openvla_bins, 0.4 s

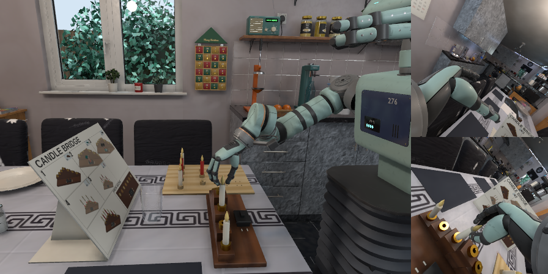R 47 119 685, -10 97 23, -95 -3 -31, 19, tips 12 24 104, 20 55 105, 5 56 106. L 166 -119 303, -87 1 49, 48 -18 86, 81, tips 13 10 103, 18 -89 104, 3 -89 105. Base. Camera 464, 2 -97 -26

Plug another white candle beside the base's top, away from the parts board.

128 125 127 129 129 125 45 128 132 128 128 125 128 128 123 128 128 128 128 128 128 128 255 128 128 128 128 128 128 128 128 128 128 128 128
